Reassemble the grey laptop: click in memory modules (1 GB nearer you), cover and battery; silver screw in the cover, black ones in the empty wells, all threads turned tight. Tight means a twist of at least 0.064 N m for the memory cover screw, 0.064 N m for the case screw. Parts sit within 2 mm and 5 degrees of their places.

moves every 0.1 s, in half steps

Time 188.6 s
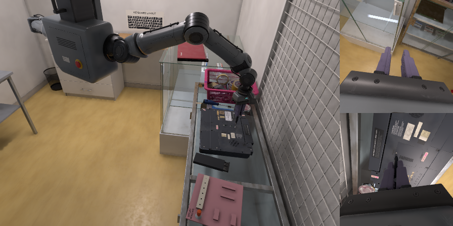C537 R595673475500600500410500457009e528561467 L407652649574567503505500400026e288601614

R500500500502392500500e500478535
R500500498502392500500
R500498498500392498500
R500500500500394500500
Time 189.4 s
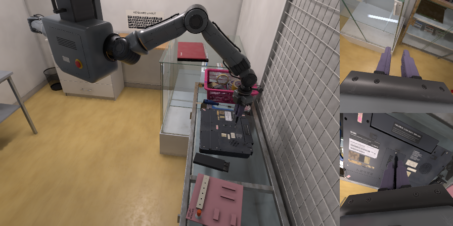C537 R595673475500600500551500414009e529556482 L407652649574567503505500400026e288600614

R502498500500392500500
R500498500502392500500e506510540
R500500500502392500500
R500500500500392500500
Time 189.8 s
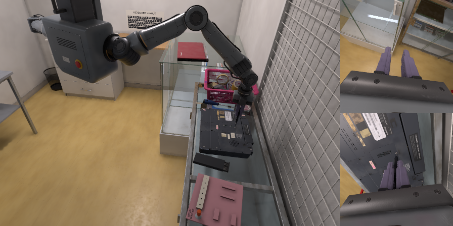C537 R595673474500600500598500481009e530558491 L407652649574567503505500400026e288601614

R502500500500394500500e505512521
R502500500500400500500e503504503
R500504500500438500500
R498508500500488500500
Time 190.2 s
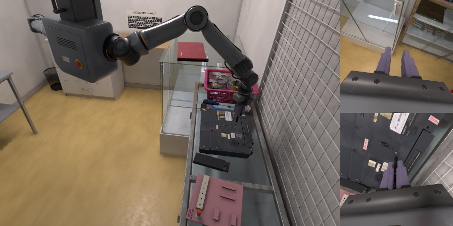C537 R595673474500600500588500547009e531560494 L407652649574567503504500400026e288600614

R498506500500544500500
R498504500500588500500
R498504500500606500500
R498504500500610500500
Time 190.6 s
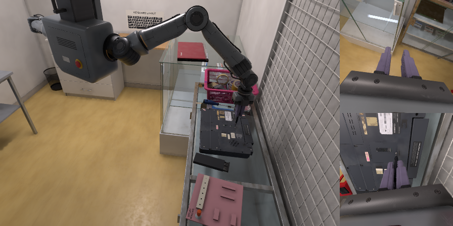C537 R595673475500600500600500495009e530558489 L407652649574567503504500400026e288600614

R498504500502612500500
R498504500502612500500
R498504500500612500500
R498504500500612500500
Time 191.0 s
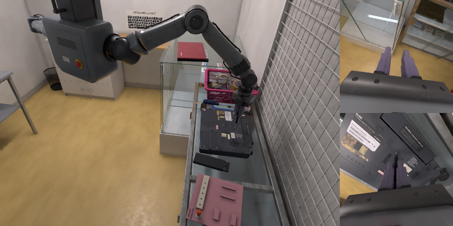C537 R595673475500600500563500422009e529557480 L407652649574567503504500400026e288600614

R498504500502612500500
R498504500502610500500
R499504502500610500500
R499504502500612500500
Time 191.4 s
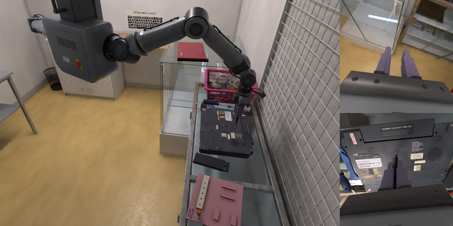C537 R595673475500600500485500401009e528558471 L407652649574567503504500400026e288600614

R499504502500612500500
R498504500500610500500
R498504500500610500500e499522471
R500504500502612500500
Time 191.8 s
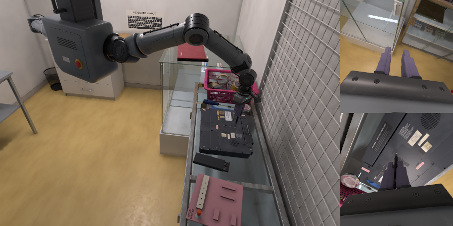C537 R595673475500600499423500437009e528563464 L407652649574567503504500400026e288601614

R500504500502612500500
R500504500500610500500
R500504500500610500500
R500504500502612500500
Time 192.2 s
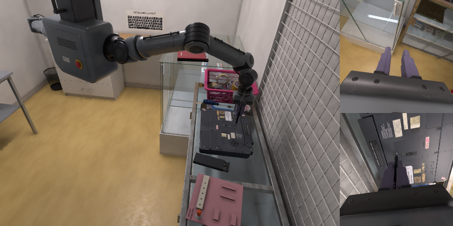C537 R595673475500600499401500515009e528570458 L407652649574567503505500400026e288601614

R498504500502612500500e502528481
R498504500502610500500
R499504502502610500500e503528487
R500504502502612501500
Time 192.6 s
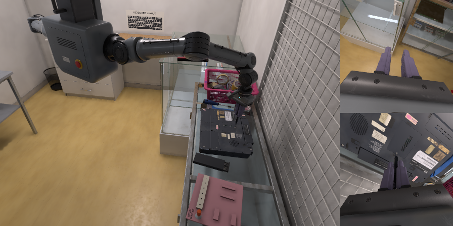C537 R595673475500600500454500589009e528575454 L407652649574567503504500400026e288601614

R500504500500610502500
R498504500500610500500e500522490
R498504500502612500500
R498504500502604500500e500524490
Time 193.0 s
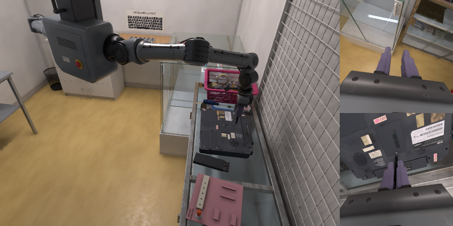C537 R595673475500600500526500597009e529581452 L407652649574567503505500400026e288601614

R498504500500564500500
hold
hold
hold
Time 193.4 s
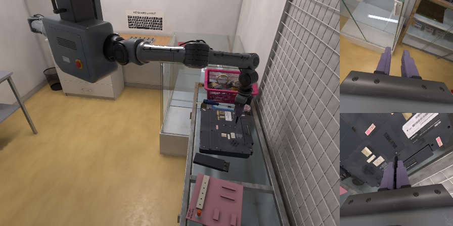C537 R595673474500600500560500580009e529583451 L407652649574567503505500400026e288601614

R500500502
R500496502500494500500
R500496500500456500500
R500496500502412500500
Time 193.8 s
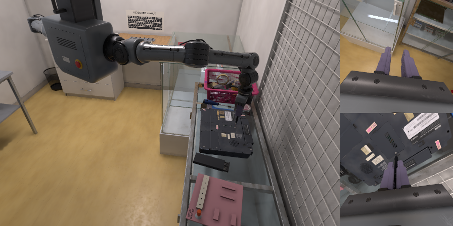C537 R595673475500600500555500584009e528581452 L407652649574567503505500400026e288601614

R500498500500394500500
R500498500500392500500e500464516
R500500502500392500500
R500500500500392500500
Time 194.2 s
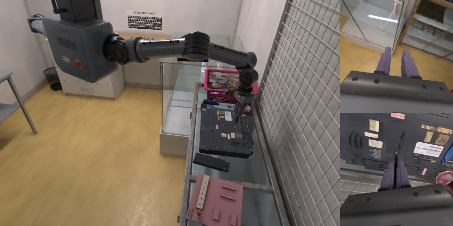C537 R595673475500600500468500595009e528574455 L407652649574567503505500400026e288601614

R500500500500392500500
R500500502500392500500e500466525
R499500502500394500500
R498500500500392500500
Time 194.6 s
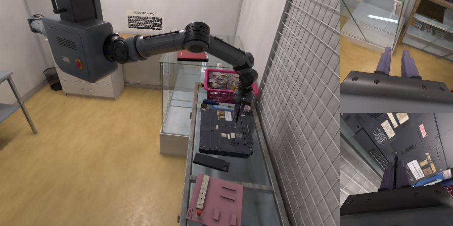C537 R595673475500600500408500540009e528567460 L407652649574567503505500400026e288601614

R500500498500392500500
R500498500500392500500
R500498500500392500500e498470533
R500500500500392500500
